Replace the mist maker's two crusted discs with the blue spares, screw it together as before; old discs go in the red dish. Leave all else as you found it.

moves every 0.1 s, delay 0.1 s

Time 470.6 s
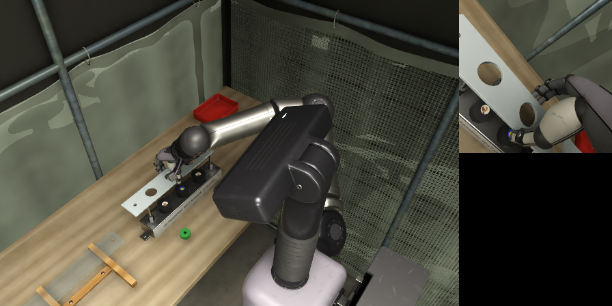C546 R456705429500600501423500563050t512508605i519570605m504570605r492536547e549654435

R459501431
R459502431
R459502431e439485465
R459503431e440491462
R459504430e442496458
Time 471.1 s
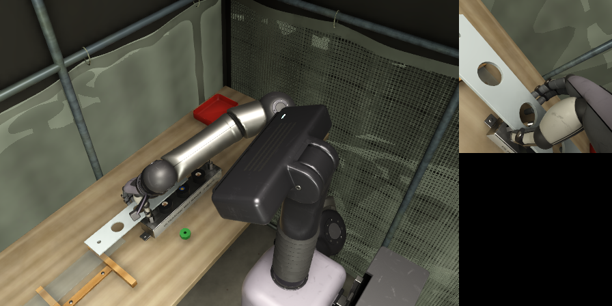C546 R438705402500600501423500564050t512508605i519570605m504570605r492536547e524645424

R459507431e444501455
R461514433e446507453
R463524436e449513453
R467538443e452521456
R472549452e457527460
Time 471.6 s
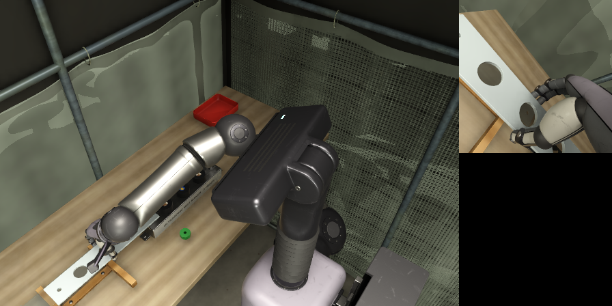C546 R422711375501600501423500564050t512508605i519570605m504570605r492536547e501646406

R480557466e466529470
R487557478e474528478
R494547489e482523487
R498535495e489517493
R500524498e493512497
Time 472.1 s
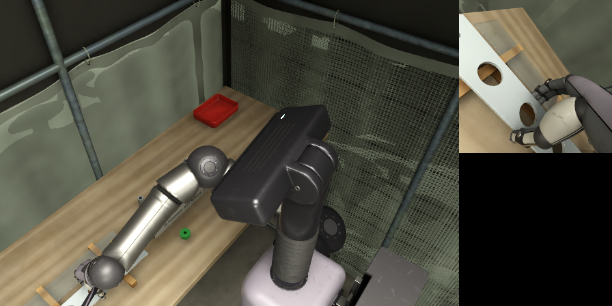C546 R414733364500600501423500564050t512508605i519570605m504570605r492536547e486657394

R501517499
hold
hold
hold
R501501500t503532493i499484498m500484496
Rt501511499i500494500m500494499
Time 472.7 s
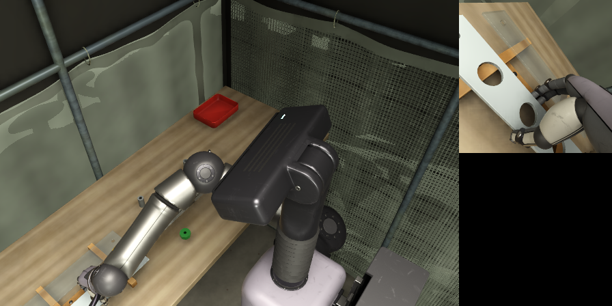C546 R414738363500600500423500563050t512508605i519570605m504570605r492536547e484660393

Rt500499500i500501500m500501500
Rt500498500i500502500m500502500
Rt500498500i500504500m500503500
Rt500497500i500504500m500504500
Rt500490499i500509500m500510500r500499504
Rt500493500i500506500m501507500
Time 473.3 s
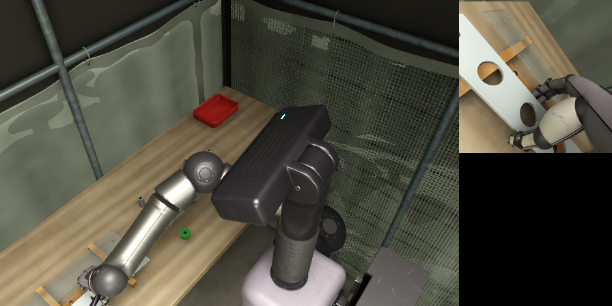C546 R414738364500600500423500563058t512504605i519574605m504574605r492536547e484660393

Rt500497500i500503500m501503500r500499504
Rr500499505
R500497500t500502500
R501486500500502500500r500500504
R504473503500506500500r500500502
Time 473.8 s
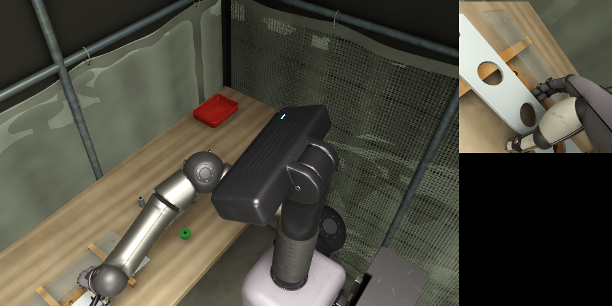C546 R414738364500600500423500563069t512498604i519580605m505579605r492534553e484660393

R517461514500523500500
R532455527500542500500e517473503
R546459540500558500500e519474506
R554466549500566500500e519478511
R555473557501569500500e519483517
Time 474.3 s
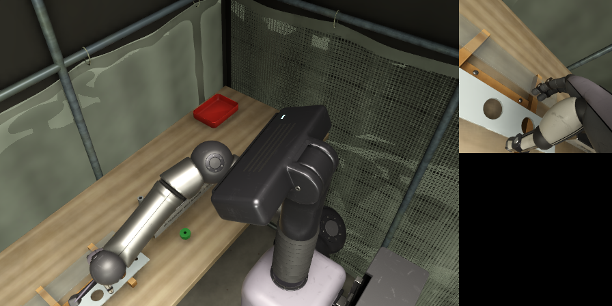C546 R422725371500600500452500588068t512499604i519580605m505579605r492534555e489652394

R551476564501570500500e519488522
R544478570501571499500e519486516
R538479574500571499500e517483504
R531479576500571499500e512483492
R525479575501569500500e504490488
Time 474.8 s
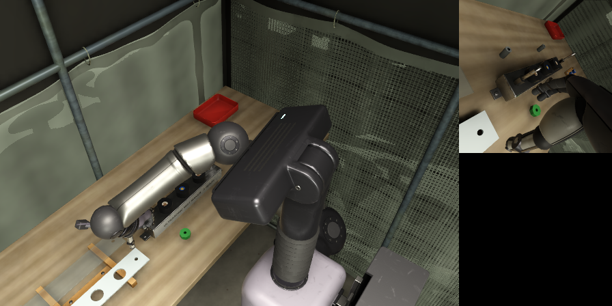C546 R442715397500600500546500589068t512499604i519580605m505579605r492534555e497645400

R519480568501558500500e497498491
R513484556501544501500e494504496
R509488540501527501500e495505501
R506492526501514500500
hold
